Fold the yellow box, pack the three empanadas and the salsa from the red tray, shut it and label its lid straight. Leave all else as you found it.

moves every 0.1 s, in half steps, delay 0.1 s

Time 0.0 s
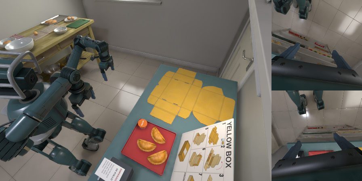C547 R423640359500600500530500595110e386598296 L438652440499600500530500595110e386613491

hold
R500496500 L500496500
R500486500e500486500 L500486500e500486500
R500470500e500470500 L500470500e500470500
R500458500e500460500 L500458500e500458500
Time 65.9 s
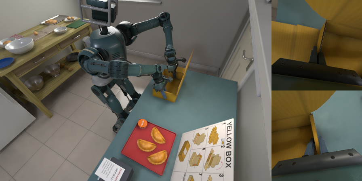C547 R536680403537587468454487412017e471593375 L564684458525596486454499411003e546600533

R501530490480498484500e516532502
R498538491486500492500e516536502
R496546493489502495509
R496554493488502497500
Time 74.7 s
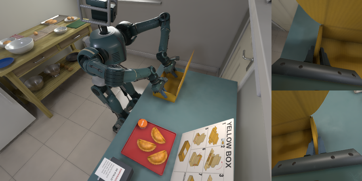C547 R537679403551581472452500412009e466597369 L567679458558580486455518412020e546600529

L500504506
hold
L501504502504500495506
hold
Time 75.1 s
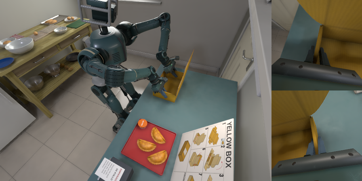C547 R537679403552581472453500412009e466597369 L567679458558580487457517412018e546600530

L501504502
hold
L501506502506500495508
L501516502
L501526502
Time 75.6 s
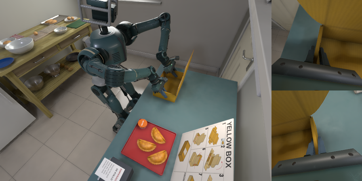C547 R537679403551581472453500412009e466597369 L567679458559580488456518412018e546600529

L501538502
L501546502501500496508
L501548502
L501548502501500496508
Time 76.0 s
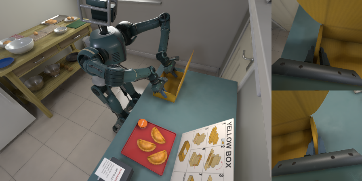C547 R537679403551581472452500412009e466597369 L567679458559580488456519412019e546600529

hold
hold
hold
hold
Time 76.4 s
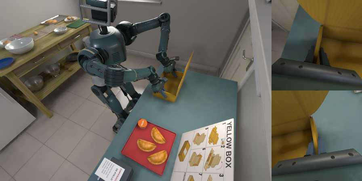C547 R537679403551581472452500412009e466597369 L567679458559580488456519412019e546600529

hold
L501550502501498498509
L501554502
hold
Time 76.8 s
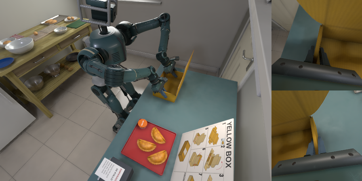C547 R537679403551581472452500412009e466597369 L567680458559580488456519412020e546601529

L501552502501500496509
L501552502
hold
hold
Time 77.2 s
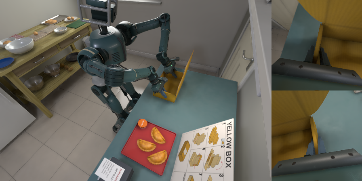C547 R537679403551581472452500412009e466597369 L567680458557581489456519412020e546601529

hold
R502500499498498499521 L504546501498498493510
hold
L504542501497498489500
hold
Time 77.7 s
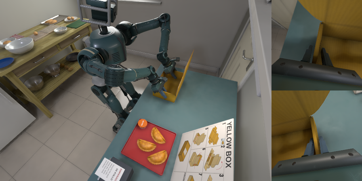C547 R536678403552581472453499412027e466597369 L566681458555583489455518413030e546601529

R504504499
R504504499
R504492499502500501500
R502472499503500505500
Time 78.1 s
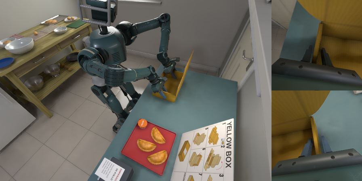C547 R536678403552581472453499412030e466597369 L566681458555583489454519413030e546601529

R502442494505502510536 L506532502491496489500e504518495
R500410485510502515500 L505518497483496493500e503512511
R490416455513508518500 L503488497477494500500e499500533
R474454416515516519500 L504448495476494505500
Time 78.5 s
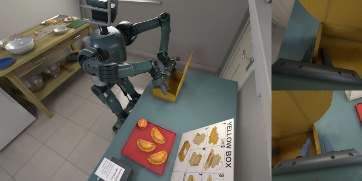C547 R536662399543587476450501413048e458588367 L566680457552584483455509411030e546600532

R462490385516520517500e430510455 L506406495483500508504
R457502375516522515500e431516457 L506384502497506512500
R457506375516524515500e437518465 L510396509509522511500
R457508375516524517500 L520426518514544508500
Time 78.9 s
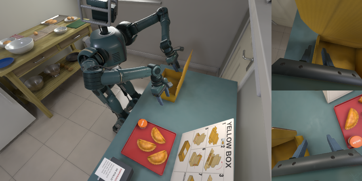C547 R527660373528594482437505423066e443591358 L567658458543587476449502414034e542591542

R459508376516524517500 L526448524517558507500
R458508378516524517500 L528456527517562505500
R460518385516526517500 L526458526517564505500
R461538395519530520500 L526458526515564504500
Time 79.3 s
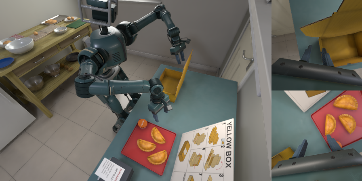C547 R518663347514599491423505436066e436597354 L572647463527592470416507446034e540591551

R472552425519528520500 L527458529515564504500
R487556467515520515500 L527458529517562505500
R497542495506512508500 L527458531517562505500
R499520502501506504500 L525458530517564505500
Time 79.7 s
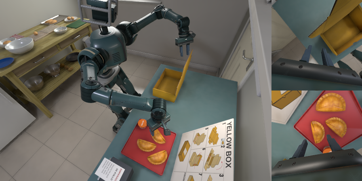C547 R514673337502600501414502450066e441603354 L578638469510595472401507490034e540592551

L527458531517564507500
L527458531517562507500
L521466527513552504500
L515474519510538503500
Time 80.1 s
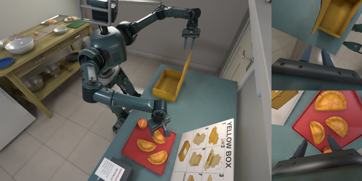C547 R514674337501600500413501451066e442604354 L583629475496598480405503531034e541591545

L509486511506522502500
hold
L502500501502502499500
L500500500
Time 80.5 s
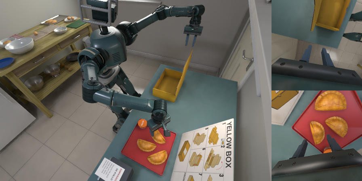C547 R514673338501600500413501450066e442604354 L585627477493598484410501544034e542590541

R500500500
hold
R498504499
R493522494500504500500
R487542488500508500500
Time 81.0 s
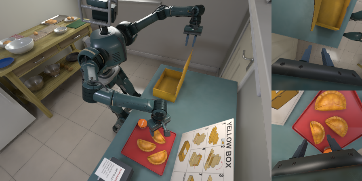C547 R514674337501600500413501450066e441604354 L585627477493599484410501544034e542590541

R491550489e501514498
R497548495
R502536501
R500526500
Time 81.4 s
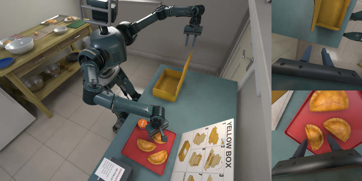C547 R512684336501600500411501454066e442608353 L585627477493599484410501544034e542590541

R500514500
R500508500
hold
hold
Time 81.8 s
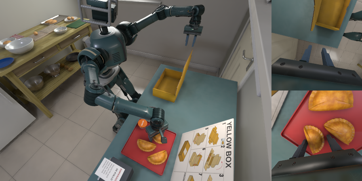C547 R512686336501600500411501454066e442608353 L584627477493599484410501544034e542590541

R500504500502500499497
R500502500502500499496
hold
R500502500500500500497
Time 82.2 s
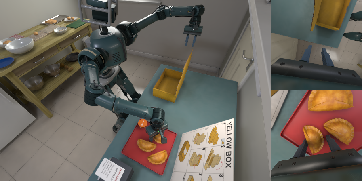C547 R512686336501600501411501454062e442608353 L584627477493599484410501544034e542590541

hold
R500502500501500498497
hold
R500502500500500500497
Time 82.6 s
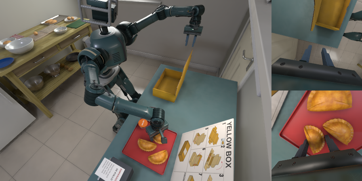C547 R512686336501600501411502454056e442608353 L584627477493599484410501544034e542590541

hold
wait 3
R500500500
R500496500
R500482500
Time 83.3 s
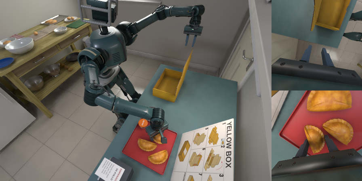C547 R512686336501600500411501454054e442608353 L584627477493599484410501544034e542590541

R501464504
R501442525499494498500
R502430551499486498500
R505440585497478497500
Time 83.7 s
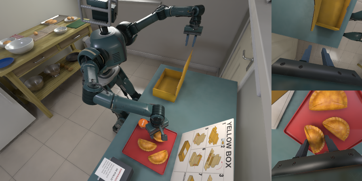C547 R512677339502600500413502451054e439603353 L585627477493599484410501544034e542590541

R507460612495472496500
R507472627495468494500e500468508
R507474627495466494500e511468512
R507476627495466494500e521470514
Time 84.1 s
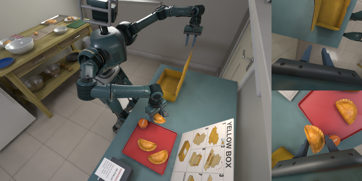C547 R514668363506600497426503433054e438596355 L585627477493599484410501544034e542590541

R507476627495466494500
R509476627495468496500
R515476627495470496500
R529482625497476497500
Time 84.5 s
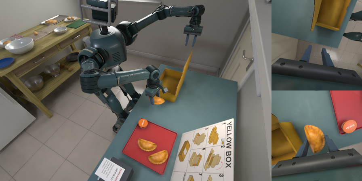C547 R515663391510599494444501417054e447590360 L584627477493599484410501544034e542590541

R544490621499484498500e583478557
R559498615501492498500e592484570
R570500610e592494578
R573502606
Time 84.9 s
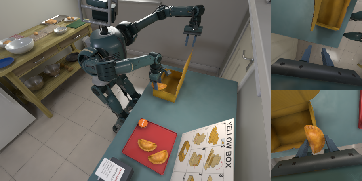C547 R526661416513599494453501412054e467587375 L585627477493599484410501544034e542590541

R573502606
R575504607 L500500500
R573508602502500501500
R559536577503500505500
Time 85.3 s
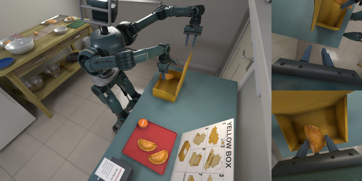C547 R542662440512599494453501412054e484591396 L585627477493599484410501544034e542590541

R544562548504500507500
R526564518505500506500
R512546501505500504500
R504522495
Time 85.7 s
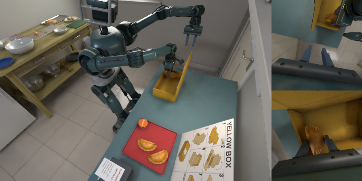C547 R550672449508600497453501412054e490600404 L585627477493599484410501544034e542590541

R501508496
hold
hold
hold
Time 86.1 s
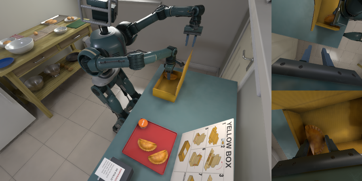C547 R550675449507600498453502412054e490602404 L585627477493599484410501544034e542590541

hold
R501498498
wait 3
R501514498499500502500
R503530497501502504500
R503546497
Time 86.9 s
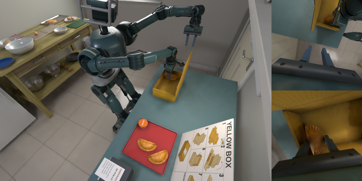C547 R551677448506600498453501412054e491604404 L584627477493599484410501544034e542590541

R503550497501500502500
R501538498
R500522500500500500505
hold
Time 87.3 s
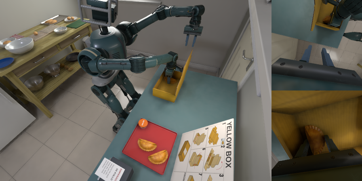C547 R551686447505600499453501412054e492609405 L585627477493599484410501544034e542590541

R500502500
hold
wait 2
R498478499499500498500
R496452501497500495500
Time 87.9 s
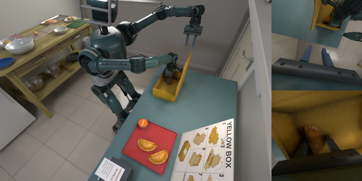C547 R551686448505600498453501412059e491608404 L585627477493599484410501544034e542590541

R493418502496500493500
R488396499494500492506
R468406466494500492500
R447438431495500494500e448436429
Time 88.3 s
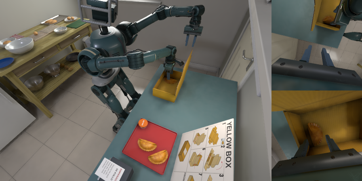C547 R549667447511599495453501412064e487594399 L585627477493599484410501544034e542590541

R434468404
R427488394
R425498391
R425500391
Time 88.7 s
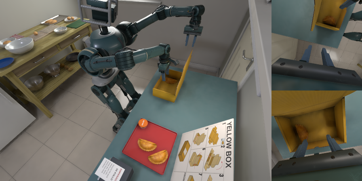C547 R534661427513599494452501412065e471587379 L585627477493599484410501544034e542590541

R426500389
R429502386e403502426
R438504382499498504500
R447506381501496504500
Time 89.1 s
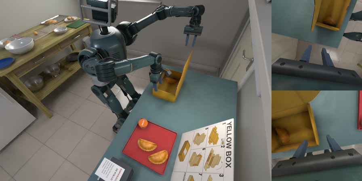C547 R521661406513599494452501412065e456588366 L585627477493599484410501544034e542590541

R456510377503496505500
R463510375502494507500
R467512374502494507500e437526474
R469510375503494505500e443520482
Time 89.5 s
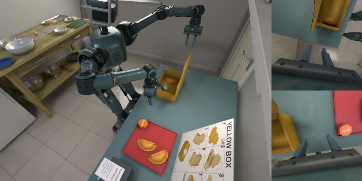C547 R510662376509600496456501410065e434595354 L584627477493599484410501544034e542590541

R467510374503494505500
R467510376502494507500
R467512376500494506500
R467512376501494504500
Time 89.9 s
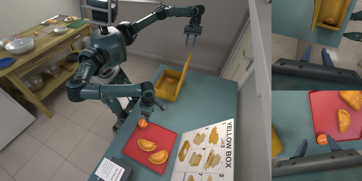C547 R503665353505600499460501409065e426599351 L584627477493599484410501544034e542590541

R467516376503494505500
R472522388503496505500e515512498
R483532429501496504500
R494536469
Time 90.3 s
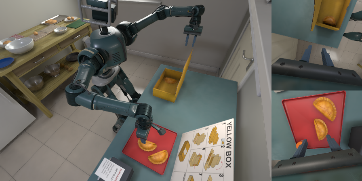C547 R496668326501600502463502407065e426603350 L584627477493599484410501544034e542590541

R500526492
hold
hold
R499500502
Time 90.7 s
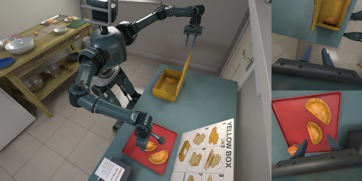C547 R495673322500600502464502407065e427605350 L585627477493599484410501544034e542590541

R499504502
R502522501500502500500
R506540502
R506548502500502500500
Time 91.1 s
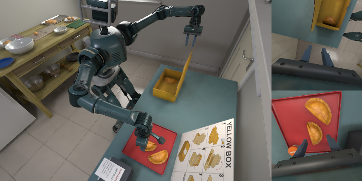C547 R496676323500600502463502407065e428607350 L584627477493599484410501544034e542590541

R502548501
R500538500
R500524500
R500514500
